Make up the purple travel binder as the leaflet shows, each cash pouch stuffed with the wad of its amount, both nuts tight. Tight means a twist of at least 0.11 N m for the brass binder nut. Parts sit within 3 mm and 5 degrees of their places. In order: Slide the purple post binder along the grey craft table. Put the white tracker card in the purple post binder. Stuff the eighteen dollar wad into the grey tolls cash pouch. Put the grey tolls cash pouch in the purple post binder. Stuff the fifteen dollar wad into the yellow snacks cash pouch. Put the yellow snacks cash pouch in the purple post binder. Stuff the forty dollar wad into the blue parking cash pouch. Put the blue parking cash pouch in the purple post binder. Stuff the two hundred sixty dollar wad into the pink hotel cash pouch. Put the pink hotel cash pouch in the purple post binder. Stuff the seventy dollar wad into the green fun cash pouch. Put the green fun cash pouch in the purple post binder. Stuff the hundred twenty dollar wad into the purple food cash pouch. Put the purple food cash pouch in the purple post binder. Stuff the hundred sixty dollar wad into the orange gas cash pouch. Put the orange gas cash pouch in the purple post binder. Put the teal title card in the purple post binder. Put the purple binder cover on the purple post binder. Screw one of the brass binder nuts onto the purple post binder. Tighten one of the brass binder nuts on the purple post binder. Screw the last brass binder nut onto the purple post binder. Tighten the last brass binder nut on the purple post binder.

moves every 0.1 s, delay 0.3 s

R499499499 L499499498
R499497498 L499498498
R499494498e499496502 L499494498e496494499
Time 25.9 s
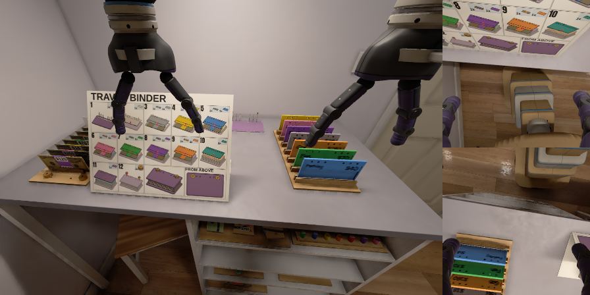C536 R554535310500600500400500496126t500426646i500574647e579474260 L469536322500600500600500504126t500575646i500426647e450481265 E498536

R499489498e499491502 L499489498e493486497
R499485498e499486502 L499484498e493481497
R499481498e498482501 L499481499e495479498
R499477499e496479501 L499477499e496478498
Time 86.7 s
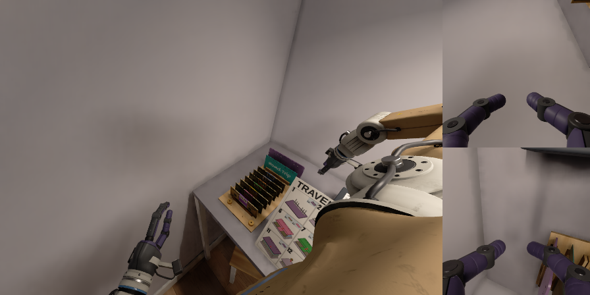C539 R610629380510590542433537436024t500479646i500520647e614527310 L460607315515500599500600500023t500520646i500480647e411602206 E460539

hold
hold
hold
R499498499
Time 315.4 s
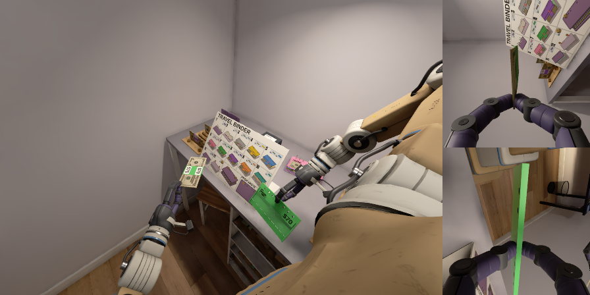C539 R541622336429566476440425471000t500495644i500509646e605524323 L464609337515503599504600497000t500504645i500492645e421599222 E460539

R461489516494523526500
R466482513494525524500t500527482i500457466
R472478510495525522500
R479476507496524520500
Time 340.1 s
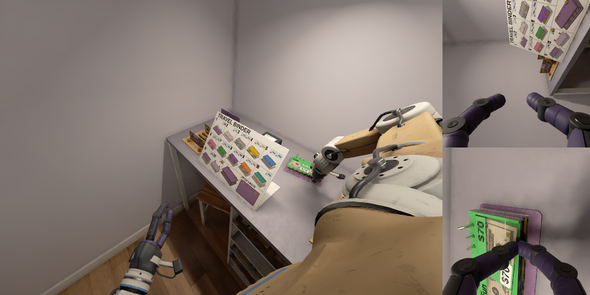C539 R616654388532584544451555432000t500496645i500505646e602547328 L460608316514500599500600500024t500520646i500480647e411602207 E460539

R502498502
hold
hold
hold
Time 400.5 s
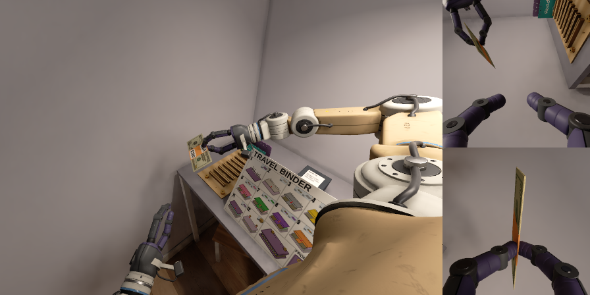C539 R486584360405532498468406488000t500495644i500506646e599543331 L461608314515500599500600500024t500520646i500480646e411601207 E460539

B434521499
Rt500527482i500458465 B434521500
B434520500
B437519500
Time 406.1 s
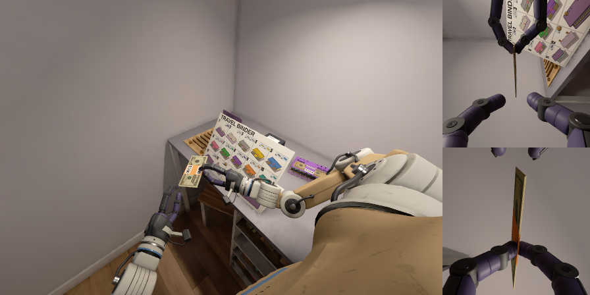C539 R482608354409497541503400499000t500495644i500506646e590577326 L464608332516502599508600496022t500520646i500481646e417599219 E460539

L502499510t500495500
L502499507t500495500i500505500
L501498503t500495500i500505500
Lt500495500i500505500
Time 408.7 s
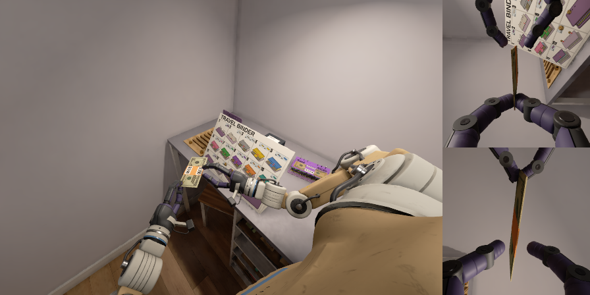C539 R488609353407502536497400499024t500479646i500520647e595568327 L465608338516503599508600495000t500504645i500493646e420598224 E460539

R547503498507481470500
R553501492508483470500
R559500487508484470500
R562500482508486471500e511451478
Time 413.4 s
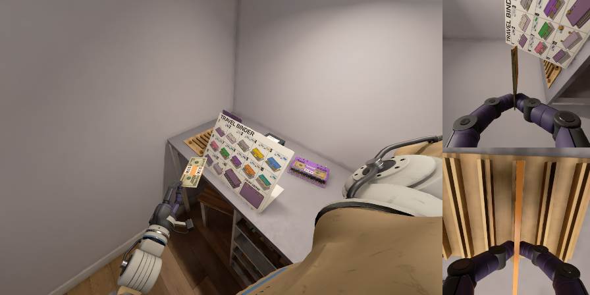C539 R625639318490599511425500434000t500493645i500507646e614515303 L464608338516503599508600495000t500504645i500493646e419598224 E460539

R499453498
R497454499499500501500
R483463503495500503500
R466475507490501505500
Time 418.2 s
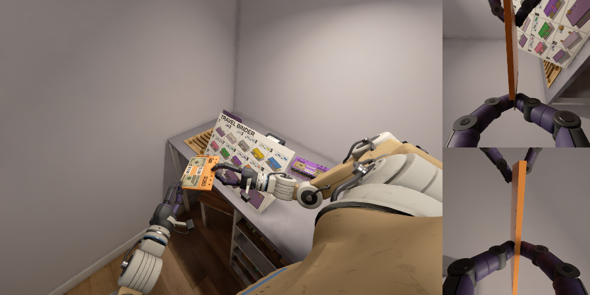C539 R493607353404500529502400506000t500493645i500507646e596566327 L465608337516503599508600495000t500504645i500493646e420598224 E460539

Lt500485492i500525486
Lt500501500i500501500
Lt500502500i500498500
Lt500503500i500496500
Lt500507500i500493500
Lt500509500i500492500
Lt500506500i500496500
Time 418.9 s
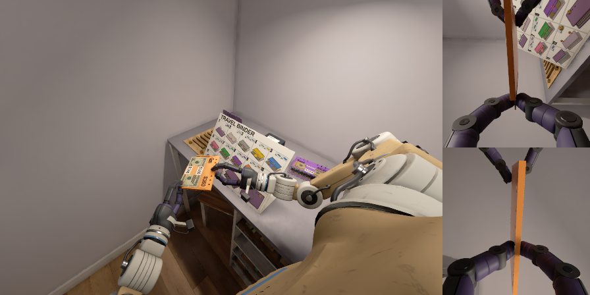C539 R493607353404500529502400506000t500493645i500507646e597566327 L465608338516503599508600495000t500507646i500491646e420598224 E460539

hold
L502498497
L506498495499500501500e500498503
L509497494498500501500
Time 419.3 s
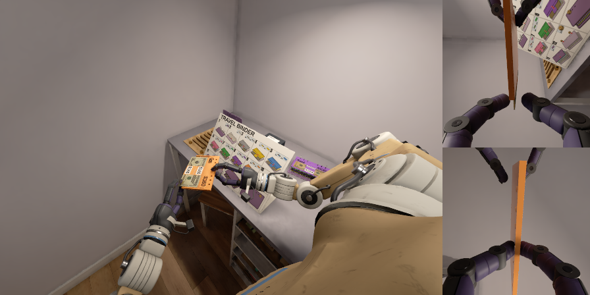C539 R493607353404500529502400506000t500493645i500507646e597566327 L465608338516503599508600495014t500515646i500484646e420598224 E460539

L510496494497500501500
L508497494
L504498496499500500500
L501498498
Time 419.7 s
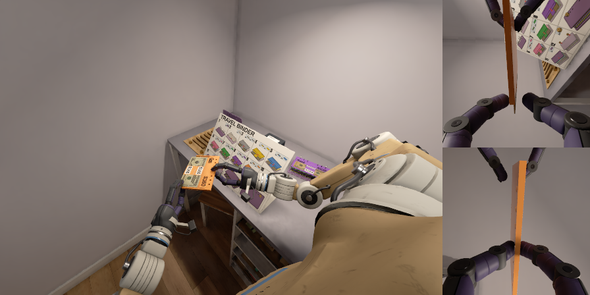C539 R493607353404500529502400506000t500493645i500507646e597566327 L467608336515506599507600493014t500515646i500485646e420597224 E460539

hold
hold
hold
Lt500496500i500504500
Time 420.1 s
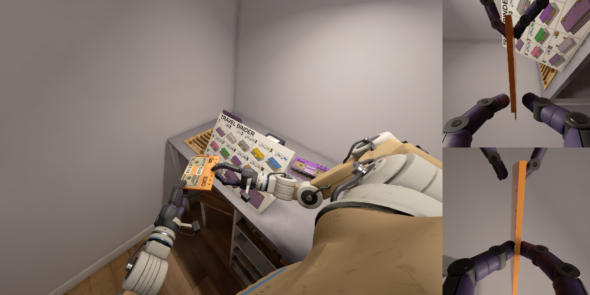C539 R493607353404500529502400506000t500493645i500507646e597566327 L469607335516507599506599492014t500515646i500485646e421598224 E460539

Rt500527483i500456464 L500499498
Lt500496500i500504500
Lt500496500i500504500
Lt500496500i500504500
Lt500496500i500504500
Lt500496500i500505500
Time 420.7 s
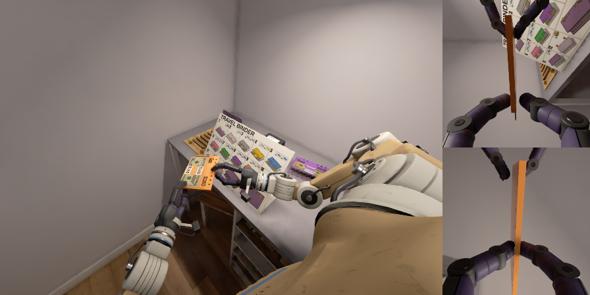C539 R493607353404500529502400506000t500493645i500507646e597566327 L469608335516507599506599492006t500511646i500489646e421598224 E460539

Lt500498499i500505498
Lt500486493i500522488
Lt500475484i500536474
Lt500471479i500541467
Lt500472480
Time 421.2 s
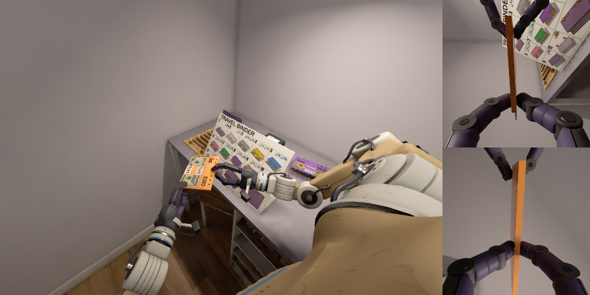C539 R493607353404500529502400506000t500493645i500507646e597566327 L469608335516507599506599492000t500507646i500492647e421598224 E460539

Lt500472481i500541468
hold
hold
Rt500515493i500474485
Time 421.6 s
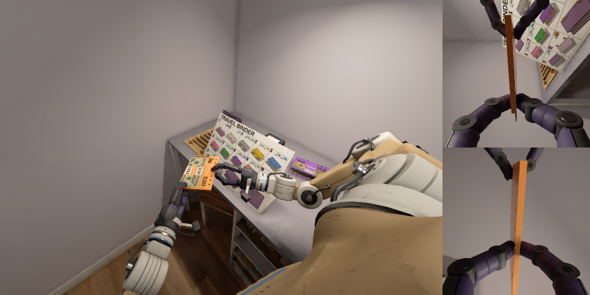C539 R493607353404500529502400506000t500493645i500507646e596566327 L469608336516507599506599492000t500505644i500493645e421598224 E460539

Rt500501500i500499500
Rt500498500i500502500
Rt500496499i500504499
Rt500489499i500510499
Rt500488500i500511500
Rt500489501i500508501
Rt500497501
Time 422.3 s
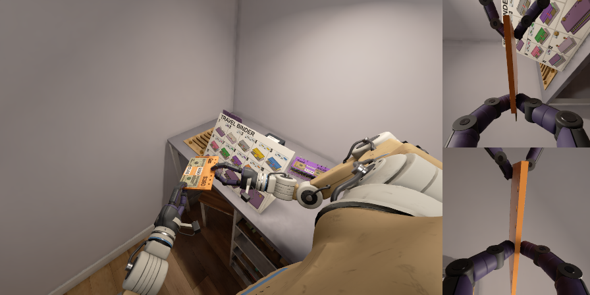C539 R493607353404500529502400506005t500489645i500511646e597566327 L469608335515507599506599492000t500505644i500493645e421598224 E460539

R501499498t500501501
R504499497
R508498496 L500498498501500503500
R513498494 L500498498502500508500
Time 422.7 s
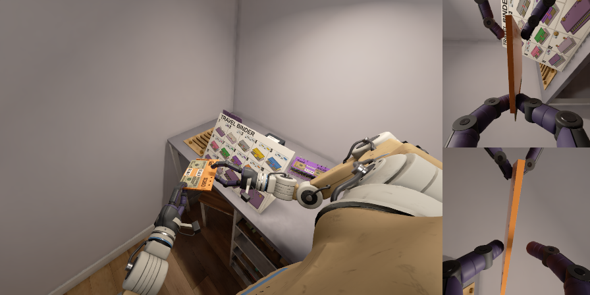C539 R493607353404500529502400506025t500478646i500520647e597566327 L469608335516507599506599492000t500505644i500493645e421598224 E460539

R513498493499499498500 L500498498503501518500
R507497495499497495500 L500498499505502530500
R500497496498496492500 L499499499506503539500
R496496497497495489500 L499499499507503546500e491483516
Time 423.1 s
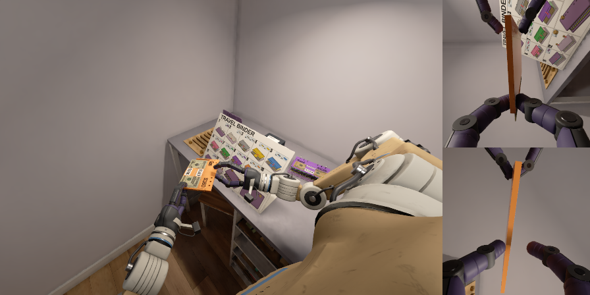C539 R497607351404500529502400507024t500479646i500520647e599563327 L469608335515507599498600493000t500505644i500493645e420597225 E460539

R494495497496494488500 L499499498508503549500
R493494497496494488500 L500498498508504550500
R491494495497494488500 L500498498508504551500
R489493495497494487500 L500498498508503550500e497479518
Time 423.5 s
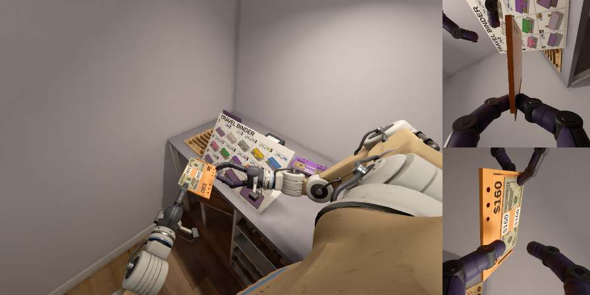C539 R497606350404513523489401510024t500480646i500520647e601554328 L469608336515507599443582503000t500505644i500493645e416591231 E460539

R487493494497494487500 L500498498508503549500
R484492493497494488500 L500498499508504550500
R482491492497494488500 L500498499508504551500e501485513
R482491493497494488500 L500498498508503550500e502493507
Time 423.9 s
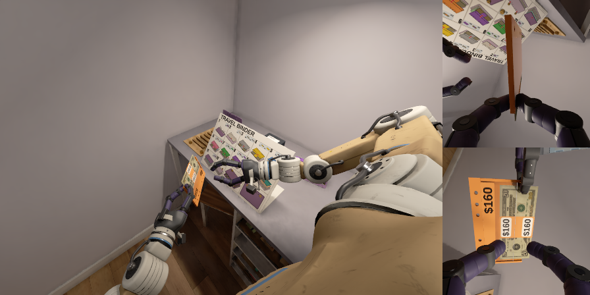C539 R493605349406531514471405513024t500480646i500520647e601548329 L469608335515507599403523513000t500505644i500493645e414583237 E460539

R484492493497495490500 L500498498507503547500e502496504
R487494494497496492500 L501499498507503544500e501498502
R491495495498497494500 L501499498506503536500e501501500
R494496497499498495500 L500499498504502525500
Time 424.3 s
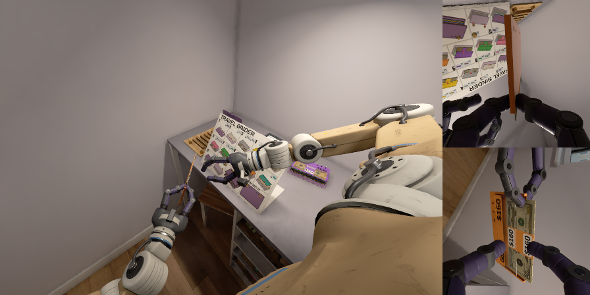C539 R485603346411546505455412514024t500480646i500520647e598549332 L469608335515507599414451517000t500505644i500493645e414579240 E460539

L500498498502501514500
L500498498501500506500
hold
hold
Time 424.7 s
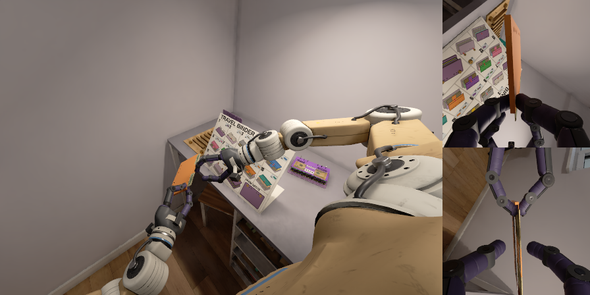C539 R482601345415553501448416515024t500480646i500520647e595550334 L469608335515507599446417515000t500505644i500493645e415578241 E460539

R496500497501499500500t500505500i500495500
R492501497503498500500
R488503497504497500500t500505500i500495500
R485506497504496500500t500505500i500495500
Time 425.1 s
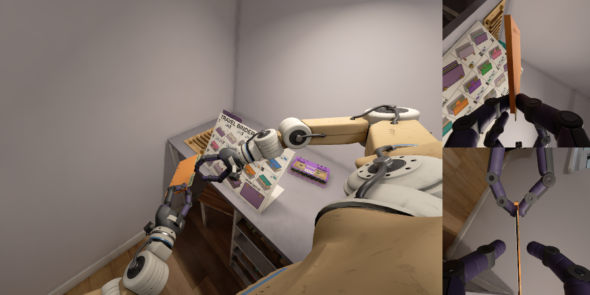C539 R482602345415553501447416515023t500480646i500520647e594551334 L469608335515507599448416514000t500505644i500493645e415578241 E460539

R484508498503497500500t500505500i500495500
R485508498t500505500i500495500
R487506498t500505500i500494500
R491504498t500505500i500494500
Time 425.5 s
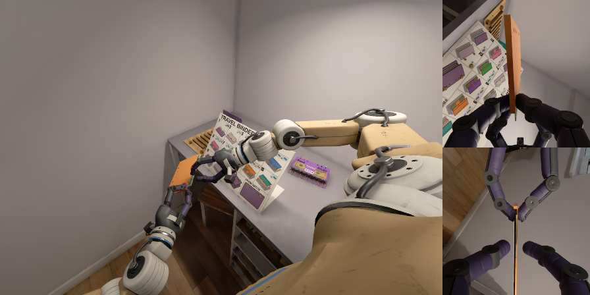C539 R477604344415553499447416508010t500487646i500514647e589556337 L469608335515507599448416514000t500505644i500493645e415578241 E460539

R495501498t500505500i500494500
Rt500504498i500494497
Rt500515491i500477486
Rt500526482i500463472
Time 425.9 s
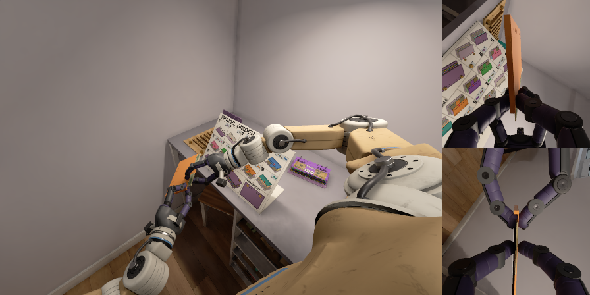C539 R472607344415553499447415507000t500492647i500508647e586559338 L469608335515507599448416514000t500505644i500493645e415578241 E460539

R499499498t500530478i500459466
Rt500529480
Rt500529480i500459467
Lt500479487i500534477
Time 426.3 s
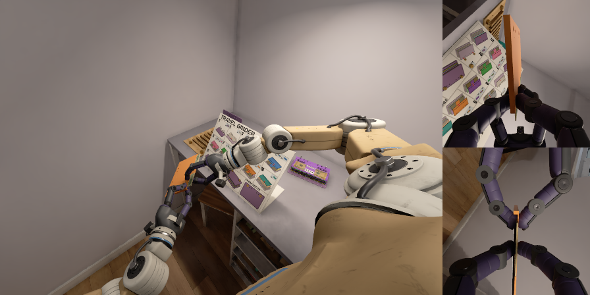C539 R472607344415553499447415507000t500494645i500506646e586559338 L469608335515507599448416514000t500505644i500493645e415578241 E460539

Lt500492496i500513494
Lt500501500i500499500
Lt500503500i500497500
Lt500504500i500496500
Lt500513500i500488500
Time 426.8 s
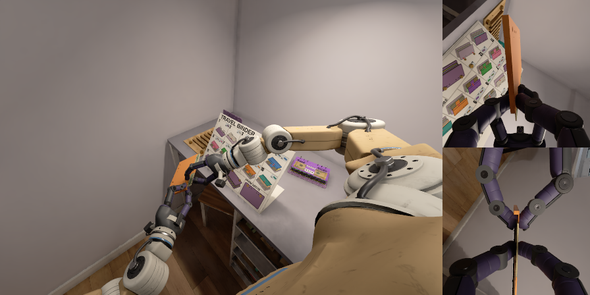C539 R472607344415553499447415507000t500495645i500506646e586559338 L469608335515507599448416514000t500506645i500493646e415578241 E460539

Lt500513501
Lt500509501i500492501
hold
hold
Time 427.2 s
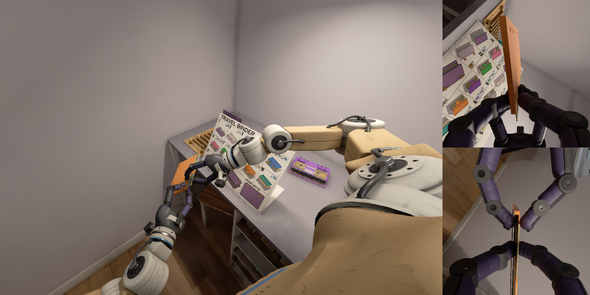C539 R472607344415553499447415507000t500495645i500506646e586559338 L469608335515507599448416514013t500515645i500485646e415578241 E460539

R501498499 L500498497
R502498504501499500500 L499498495
R505496509502499499500 L498498491
R514488512506499497500 L498498486
R524479513511498494500 L498498482e493507491
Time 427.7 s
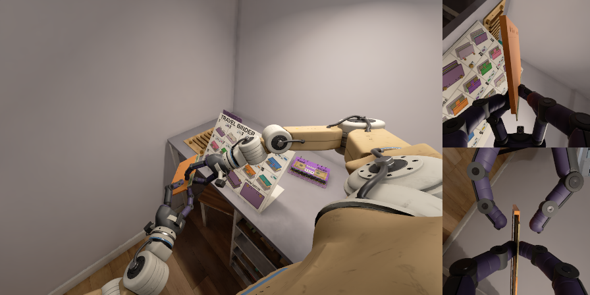C539 R472607344415553499447415507000t500495645i500506646e586559338 L469607335515507599448416514025t500521646i500479647e414578241 E460539

R536470514516497491500 L498497483e493510489
R542464516519496490500 L498497488e496508491
R547462518521496489500 L499498493
R550462520521496487500
